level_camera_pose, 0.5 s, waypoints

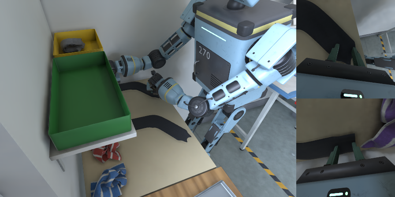R -242 753 996, -11 94 31, -94 1 -35, 41. L 62 750 954, 4 82 57, 100 -1 -6, 40. Base. Camera 1553, 1 65 76, 100 -1 0
R440688499489594531406501465041 L515687488504582557600499494040 B500500500

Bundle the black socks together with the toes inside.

R439690499489594531406501465041 L516689489504582557600499494040
